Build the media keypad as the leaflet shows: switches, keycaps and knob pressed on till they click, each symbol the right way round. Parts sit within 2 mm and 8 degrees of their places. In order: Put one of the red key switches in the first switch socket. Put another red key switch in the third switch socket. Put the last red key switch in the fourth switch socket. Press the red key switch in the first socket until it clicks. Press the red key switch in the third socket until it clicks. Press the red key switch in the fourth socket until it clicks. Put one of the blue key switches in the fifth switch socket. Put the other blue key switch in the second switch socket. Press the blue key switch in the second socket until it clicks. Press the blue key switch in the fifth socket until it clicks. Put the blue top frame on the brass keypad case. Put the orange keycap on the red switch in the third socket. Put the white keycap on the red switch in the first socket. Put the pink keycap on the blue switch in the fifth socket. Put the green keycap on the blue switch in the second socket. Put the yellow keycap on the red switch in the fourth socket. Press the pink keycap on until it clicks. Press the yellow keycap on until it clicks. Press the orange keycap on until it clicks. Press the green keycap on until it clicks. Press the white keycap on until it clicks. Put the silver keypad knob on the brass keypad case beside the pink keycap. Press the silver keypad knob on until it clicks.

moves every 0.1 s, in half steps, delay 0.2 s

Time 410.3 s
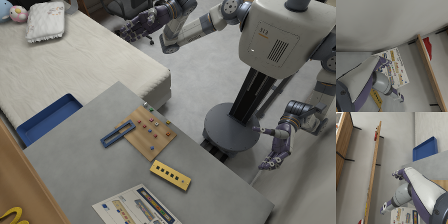C558 R472591391462483409414543528096t515488623i521606624m504606625r487607622l472604602e498662462 L569639303403486482486474596096t515512623i521394624m504394625r487393622l472396602e666699356

hold
Rm500498500
Ri498500500m500481499r500489501l500498501
Ri496500500m500456485r500458494l502476507
Ri495500500m502445462r502437467l506446496
Rm502460457r503450448l507440468
Ri498500500m502483470l505463455
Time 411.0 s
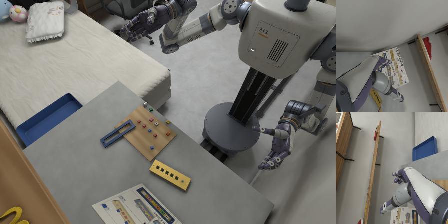C558 R472592391462483409414543528085t515488623i518605624m504571617r487576620l473588608e498662462 L569639303403486482486474596096t515512623i521394624m504394625r487393622l472396602e666699356

Rl501490465
Rm500499494l500500486
Rm500500495r500501495l500501494
R500496500 L500496500
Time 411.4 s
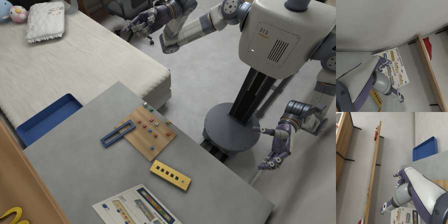C558 R472591391462483409414543528071t515488623i515605624m506543579r490539571l478539564e498662462 L569639303403486482486474596096t515512623i521394624m504394625r487393622l472396602e666699356

R500488500e500488500 L500488500e500488500
R500476500e500474500 L500474500e500474500
R500462500e502462501 L500462500e501460502
R502450501e499452498 L500450500e499454498
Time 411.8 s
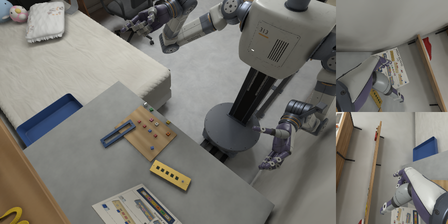C558 R472590391462483409414543528072t515488623i515606624m506543574r490540566l479539560e497661461 L569638303403486482486474595096t515512623i521394624m504394625r487393622l472396602e666699355

R500440500e494442492 L500440500e492450491
R500444500e495444494 L500442500e494450492
R498450499e498448499 L500450500e499452498
R500454500e500452500 L500454500e502452501
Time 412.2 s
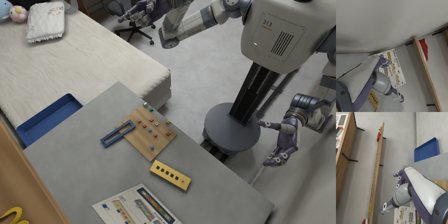C558 R472580391462483409414543528072t515488623i515606624m506543574r490540566l479539560e497653461 L569628303403486482487474596096t515512623i521394624m504394625r487393622l472396602e665690355

R500452500e500452500 L500452500e499452502
R500450500e500452500 L500452500e500452500
R500450500e500452500 L500452500e500452500
R500452500e500452500 L500452500e500452500
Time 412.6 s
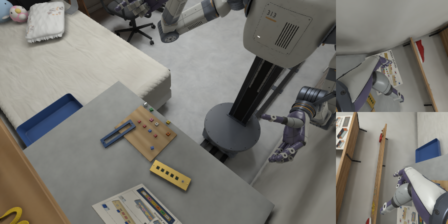C558 R472571391462483409414543528072t515488623i515606624m506543574r490540566l479539560e497643461 L569619303403486482486474596096t515512623i521394624m504394625r487393622l472396602e665681354

R500454500e500454500 L500452500e500452500
R500454500e502454501 L500454500e501452502
R500452500e502452501 L500452500e501452502
R500452500e500452500 L500452500e501452502
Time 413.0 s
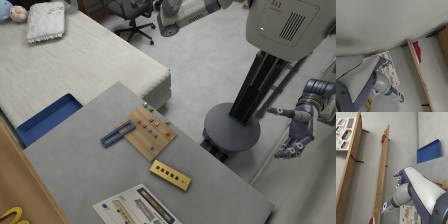C558 R472562391462483409414543528072t515488623i515606624m506543574r490540566l479539560e497634461 L569609303403486482486474596096t515512623i521394624m504394625r487393622l472396602e665672354

R500452500e499452502 L500452500e500452500
R500454500e499452502 L500454500e502452501
R500460500e503458505 L500460500e505454506
R500470500e506468508 L500470500e509458511
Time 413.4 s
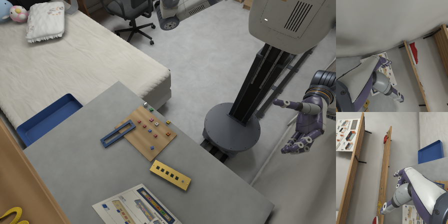C558 R472553391462483409414543528072t515488623i515606624m506543574r490540566l479539560e497625461 L569600303403486482486474596096t515512623i521394624m504394625r487393622l472396602e665663354

R500482500 L500484500e508474509
hold
hold
hold
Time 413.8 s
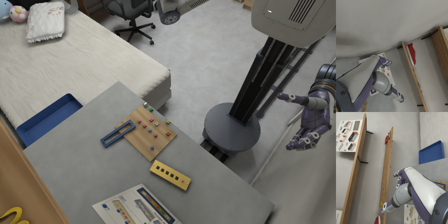C558 R472548391462483409414543528072t515488623i515606624m506543574r490540566l479539560e498618462 L569595303403486482486474596096t515512623i521394624m504394625r487393622l472396602e666655356

hold
hold
B502500500
B509500500
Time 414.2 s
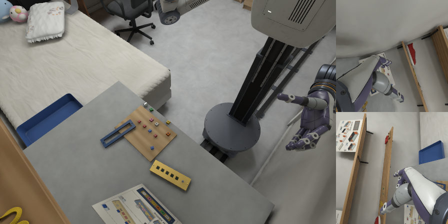C558 R472548391462483409414543528072t515488623i515606624m506543574r490540566l479539560e497618462 L569596303403486482486474596096t515512623i521394624m504394625r487393622l472396602e666655356

B522500500
B538500500
B550500500
B559500501
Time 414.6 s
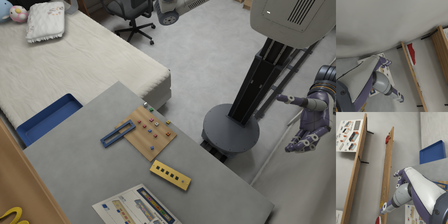C558 R469547389462483409414543527072t515488623i515606624m506543574r490540566l479539560e495618459 L567595300403486482487474596096t515512623i521394624m504394625r487393622l472396602e664655353

L495502494 B564500501
B565500500
B562500500
R501500502 B555500500
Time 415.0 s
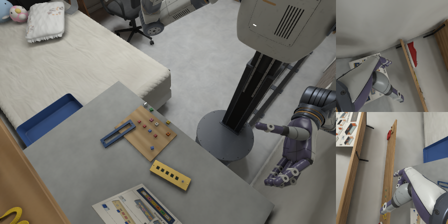C558 R451548369462484409414543528072t515488623i515606624m506543574r490540566l479539560e479618442 L549596281403486482486474595096t515512623i521394624m504394625r487393622l472396602e649655336

B545500501
B532500500
B518500500
hold
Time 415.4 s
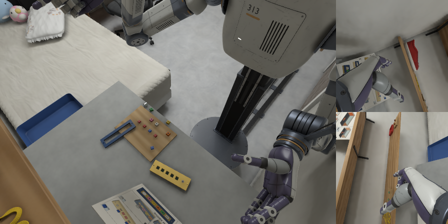C558 R436548352463484409414543527072t515488623i515606624m506543574r490540566l479539560e464618425 L534596264403486482486473595096t515512623i521394624m504394625r487393622l472396602e633655319

hold
hold
hold
hold
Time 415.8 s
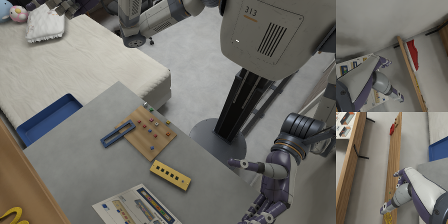C558 R435548352463483409414543527072t515488623i515606624m506543574r490540566l479539560e461618422 L533595264403486482486474596096t515512623i521394624m504394625r487393622l472396602e630655316

hold
hold
hold
hold
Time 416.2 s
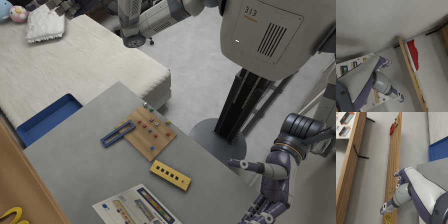C558 R435548351462484409414543528072t515488623i515606624m506543574r490540566l479539560e461618422 L532596263403486482486474595096t515512623i521394624m504394625r487393622l472396602e630655316

hold
hold
R500506500502498501500t500505501i500495501
R504514501504494501500t500512501i500489501
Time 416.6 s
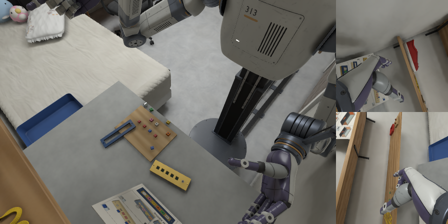C558 R435548351462483409414543527072t515488623i515606624m506543574r490540566l479539560e461618422 L533595263403486482486474595096t515512623i521394624m504394625r487393622l472396602e630655316

R508536502510488501500t500514501i500487501
R512560503515480500500t500513500i500487500
R513584504520472502500t500512500i500487500
R515598504524468503500t500513500i500487500e558552586
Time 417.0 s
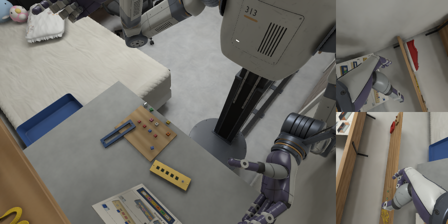C558 R436552351467487406413542525052t515501624i515593625m506543574r490540566l479539560e462620424 L533595263403486482486474595096t515512623i521394624m504394625r487393622l472396602e630655316

R518604503526466505500t500513500i500487500
R520604504527466506500t500511500i500488500
R520604502527466506500t500509500i500490500
R520604502527468508500t500508500i500496500
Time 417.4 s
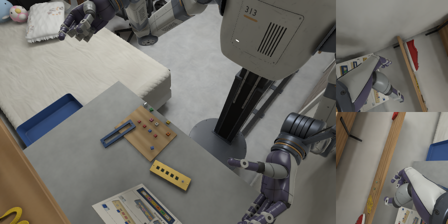C558 R440571352487501401408537512028t515516624i515576625m506543574r490540566l479539560e472630439 L533595263403486482486474596096t515512623i521394624m504394625r487393622l472396602e630655316

R521604500527468508500t500502500i500497500
R518604501526468510500t500503500i499498500
R518604501526468510500t500506499i500492499m500500499r500500499l500500499
R519604499526468512500t500502500i500499500m500501500r500500499l501500500
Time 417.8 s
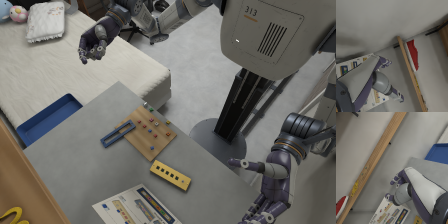C558 R445591352508519402405531498017t515524624i516569625m506543574r490540566l479539560e484636451 L533595263403486482486474596096t515512623i521394624m504394625r487393622l472396602e630655316

R521604500525468514500i500501500m500500501r499500500
R521604498525468514500m500500501r500500501e523484544
R521604500525470514500e516482538
R521604498525470516500e508482531
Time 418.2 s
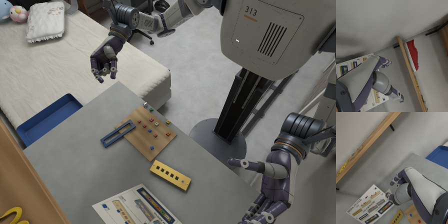C558 R449611352526536410405525483014t515526624i515567625m506543574r490540566l479539559e492635460 L533595263403486482486474595096t515512623i521394624m504394625r487393622l472396602e630655316

R521606498524470517500
R523604498522472517500
R521604498522472519500
R523604498522472519500
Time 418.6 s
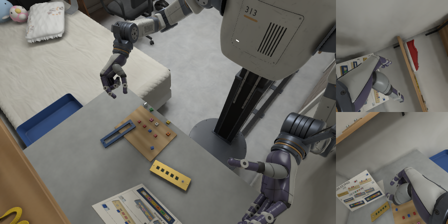C558 R454632352538552423407520468014t515526624i515568625m506543574r490540567l479539560e494632466 L533595263403486482486474595096t515512623i521394624m504394625r487393622l472396602e630655316

R523604498521472521500
R523604498521474521500
R523604498519474522500
R524604497519474522500
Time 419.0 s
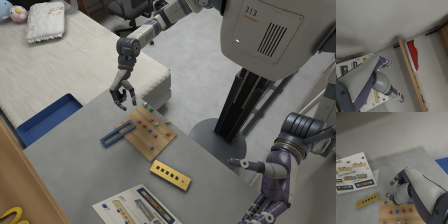C558 R458652352543566439412514454014t515526624i515568625m506543574r490540567l479539560e494631468 L533595263403486482486474595096t515512623i521394624m504394625r487393622l472396602e630655316

R526604497519474522500
R526602497518474524500
R525604499516474525500
R525600499514476525500
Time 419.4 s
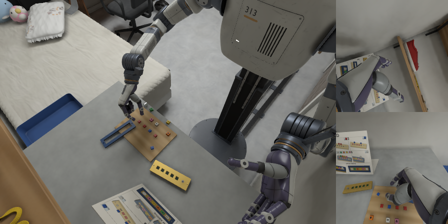C558 R463672353542579455420508440014t515526624i515568625m506543574r490540567l479539560e493632466 L533595263403486482486474595096t515512623i521394624m504394625r487393622l472396602e630655316

R523592498512480522500
R521578498509482519500
R517560499508486515500
R513542500505490510500
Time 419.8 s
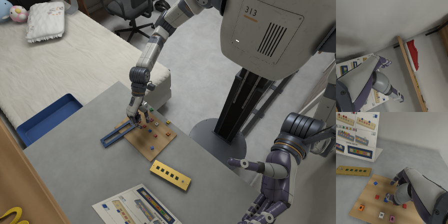C558 R467691353535588468429502429014t515526624i515568625m506543574r490540567l479539560e495636463 L533595263403486482486474595096t515512623i521394624m504394625r487393622l472396602e630655316

R506524500502496507500
R502512501501498504500
hold
hold
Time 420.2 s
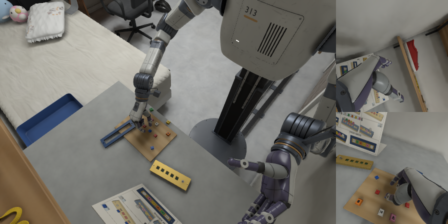C558 R469698353530591473434500425014t515526624i515568625m506543574r490540567l479539560e496638461 L533595263403486482486474595096t515512623i521394624m504394625r487393622l472396602e630655316

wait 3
R510500493
R523500486500502500500
R540504476500504500500
R548508472500506500500
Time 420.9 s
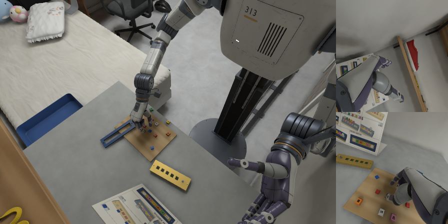C558 R470699352530592473434500425014t515526624i515568625m506543574r490540567l479539560e497639461 L533595263403486482486474595096t515512623i521394624m504394625r487393622l472396602e630655316

R540524478
R522538488
R507546496
R501544498
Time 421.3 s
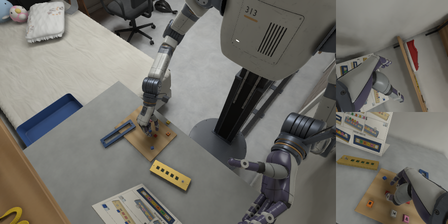C558 R477701348529592473432500427014t515526624i515568625m506543574r490540567l479539560e504644457 L533595263403486482486474595096t515512623i521394624m504394625r487393622l472396602e630655316

R498534499
R500524500
R500514500
R501516502
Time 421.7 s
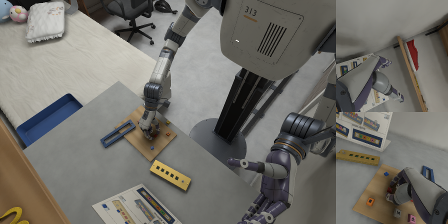C558 R478709347529592472432500427015t515525624i515568625m506543574r490540567l479539560e506646455 L533595263403486482486474595096t515512623i521394624m504394625r487393622l472396602e630655316

hold
Rt498500500
hold
hold
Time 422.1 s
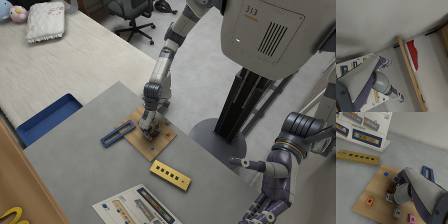C558 R477709348529592472432500427015t517526624i515567625m506543574r490540567l479539560e506646455 L533595264403486482486474596096t515512623i521394624m504394625r487393622l472396602e630655316

Rt497501500
R504510501t498501500
R506504502t499505499i500496499m500500499r500500498l500500499
R506500502t499508498i501492498m500500497r500500497l500500497
Rr500500497
Rt500505499m500500497r500500497l501500497
Ri500498500m500500497r500500497l501500498
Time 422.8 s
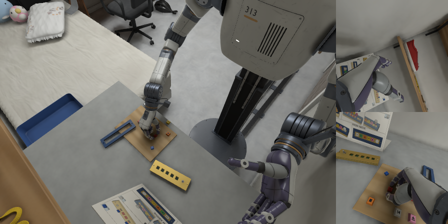C558 R478709348529592473432500427009t516529623i516564624m506543573r490540565l479539558e506646455 L533595263403486482486474595096t515512623i521394624m504394625r487393622l472396602e630655316

Ri500500501m500500497r500500497l501500498
Rt500499501i499502501m500500497r500500497l500500498
Ri499501501m500500497r500501498l500501499
Rt500500501m500501499
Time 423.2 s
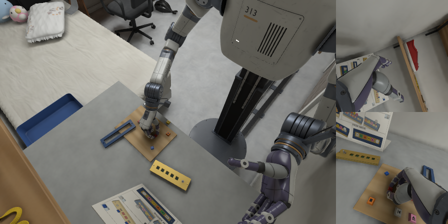C558 R478709348529592473432500427004t516533623i516560624m506543569r490540561l479539555e506646455 L533595263403486482486474595096t515512623i521394624m504394625r487393622l472396602e630655316

Rt500501500i500499500r499502500l500501500
Rt500503499i500497499
Rt500504499i501496499
Rt500501500i500498500
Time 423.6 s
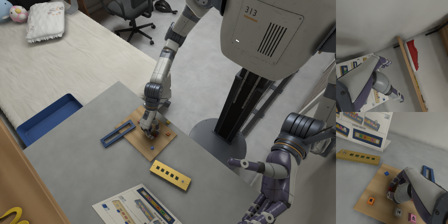C558 R478709348529592472432500427005t516533623i516561625m506544567r490541560l479541554e506646455 L533595263403486482486474595096t515512623i521394624m504394625r487393622l472396602e630655316

hold
hold
Rt500502500m500500501l500500501
R499496502r500500501
R499486502i500498500
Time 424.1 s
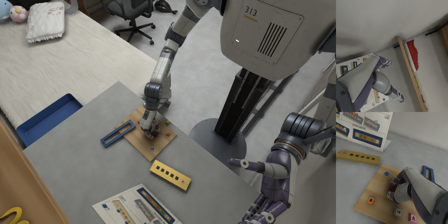C558 R478709348529592472432500427004t516533623i516560625m506544567r490542560l479541554e506646455 L533595263403486482486474595096t515512623i521394624m504394625r487393622l472396602e630655316

R500466500i500497499
R501442498t500502499
R499434489t500503499
R500440473500496500500
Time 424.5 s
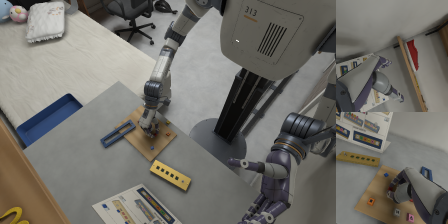C558 R478705348529592472432500427003t516534624i516560625m506544568r490541561l478541555e506646456 L533595263403486482486474595096t515512623i521394624m504394625r487393622l472396602e630655316

R502460444500490500500
R502478413500482500500t500503500
R501494390501480498500
R501500382501478498500
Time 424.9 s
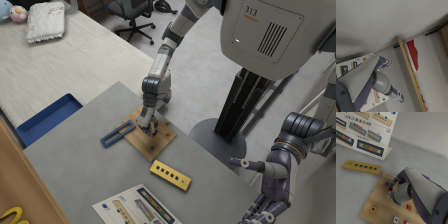C558 R479695341530592473434500425003t515534624i516560625m506544568r490541561l478541555e503646454 L533595264403486482486474595096t515512623i521394624m504394625r487393622l472396602e630655316

R503506382500478500500
R503516390499478502500t501504499i501496499r500500499l501500499
R503526409499482502500t501505498i501495499m500500499
R501532434500488500500t501506498m500500498r500501498l500500498
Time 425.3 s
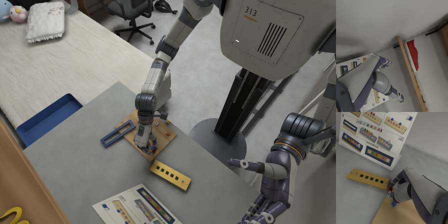C558 R479695320534592479446500416003t515534624i516560625m506544568r490541561l478541555e495649434 L533595263403486482486474595096t515512623i521394624m504394625r487393622l472396602e629655316

R500530463500494500500i500494498m500500497r500501498
R501522484i501493498m500500497r500501497l500501498
R501512496i501494499
Rt500502499i500497499r500500499
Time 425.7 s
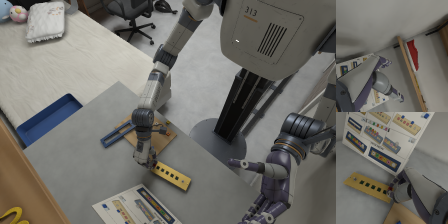C558 R479701308536592481453501412002t516535624i516559625m507544565r490542558l478541553e493650419 L533595263403486482486474595096t515512623i521394624m504394625r487393622l472396602e629655316

Ri500498499m500500502r500499501l501499501
Rr500499502l501499502
Rm500500503r500499502
hold
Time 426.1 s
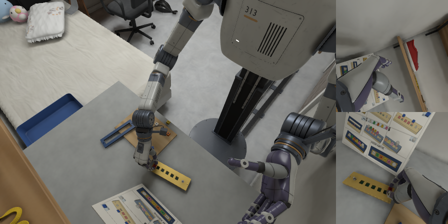C558 R479702308535592481453500412002t516534624i516559625m507544565r490542558l479541553e493650418 L533595263403486482486474595096t515512623i521394624m504394625r487393622l472396602e630655316

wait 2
R504500499500502500500
R511500499500504500500
R517504499500506500500
R517510499
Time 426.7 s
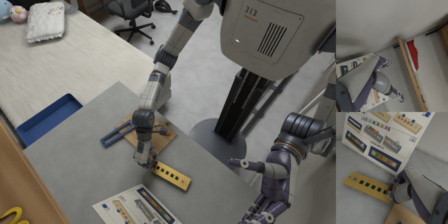C558 R479702308535592481452500412002t516534623i516560625m507544567r490541559l479541554e493650419 L533595263403486482486474595096t515512623i521394624m504394625r487393622l472396602e630655316

R513518500
R506524500500502500500
R502522501
R500518500
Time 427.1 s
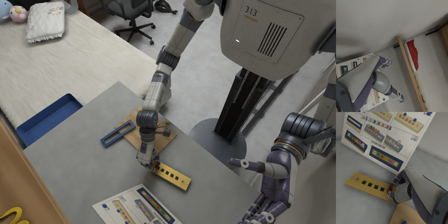C558 R482703308535592480450500413002t516534623i516560625m507544567r490541559l479541554e496652419 L533595263403486482486474595096t515512623i521394624m504394625r487393622l472396602e630655316

R500510500
R500506500
hold
hold
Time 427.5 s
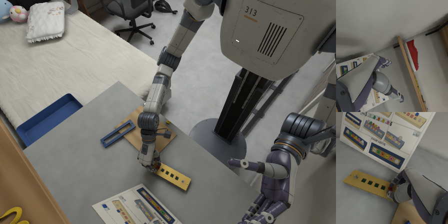C558 R482707308535592480449500414002t516534623i516559625m507544567r490541559l479541554e497652418 L533595263403486482486474595096t515512623i521394624m504394625r487393622l472396602e630655316

hold
Rt500504499i500496499
Rt501505499i501495499m500500499r500501499
Rt501506499i501494499m500500498l500500499
Rt500507498i501493498m500500497r500501498l500501498
hold
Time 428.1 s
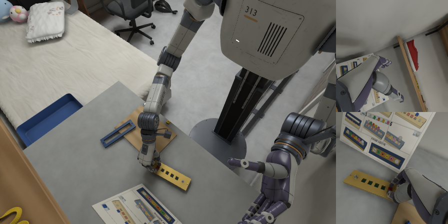C558 R482707308535592480449500414002t516535623i516559625m507544567r490542559l479541554e497652418 L533595263403486482486474595096t515512623i521394624m504394625r487393622l472396602e630655316

R500504500t500507498m500501498r499501498
R500502500l500500499
R500500500
Rt500503499i500497499
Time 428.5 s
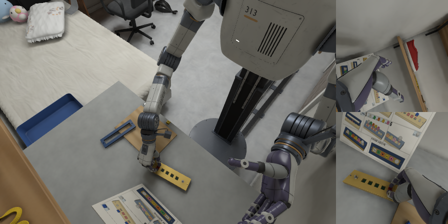C558 R482707308535592480449500414002t516535624i516558625m507545564r490543557l478542551e497652418 L533595263403486482486474595096t515512623i521394624m504394625r487393622l472396602e630655316

Rt500499500i500499500m500499501r501500501l500500501
Rt500498500i500502500
Rt500498500i500503500
hold
Rt500499500
R500494500t500499500
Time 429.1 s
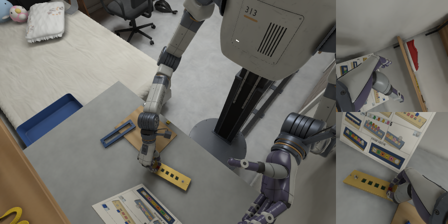C558 R482707308535592480449500414004t516533624i516560625m507544564r490543558l478542552e497652418 L533595263403486482486474595096t515512623i521394624m504394625r487393622l472396602e630655316

R500486500
R498468501t500495500i500505500m500500502r499499502l500500502
R497448503t499494500i499506500l501497503
R493440517t499495501m500499507r500497504l501498504
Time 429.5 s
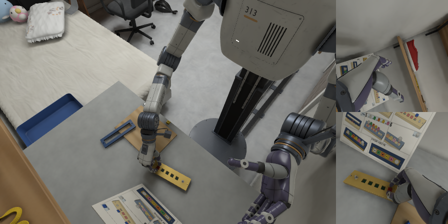C558 R483706308535592480449500414006t516532624i516561625m507544564r491543558l478542552e497652418 L533595263403486482486474595096t515512623i521394624m504394625r487393622l472396602e630655316

R487450538500504500500r500499503l500500502
R475472566500506500500m499501504l500500502
R464486589500510500500m499500502r500500502l500500502
R457496606501510498500m500500502r500500502
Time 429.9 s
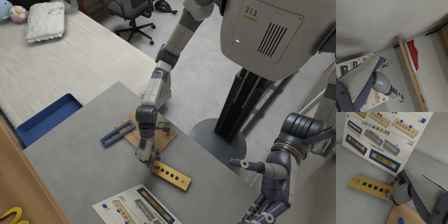C558 R481696311534592480449500414014t515526624i515568625m507543571r490540562l478540556e495651422 L533595263403486482486474595096t515512623i521394624m504394625r487393622l472396602e630655316

R455500612501512498500m500500502r500500502l500500502
R455500612498512499500m500500502r500500502
R455502612500512500500r500500502l501500501
R455502612500510500500
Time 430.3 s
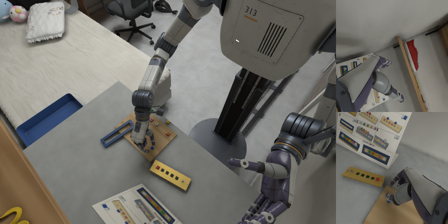C558 R474694329533592477443500418015t515526625i515568625m506543573r490541564l478540558e494647440 L533595263403486482486474596096t515512623i521394624m504394625r487393622l472396602e630655316

R454504609500510500500
R457512604500510500500
R464526589500510500500
R472536567
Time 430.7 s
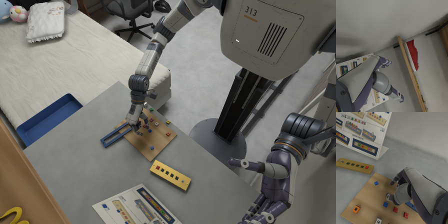C558 R465695350531592474437500422014t515526625i515568625m506543574r490541566l479540559e493638458 L533595263403486482486474596096t515512623i521394624m504394625r487393622l472396602e630655316

R484542541500504500500
R492534519
R498524506
R499510502
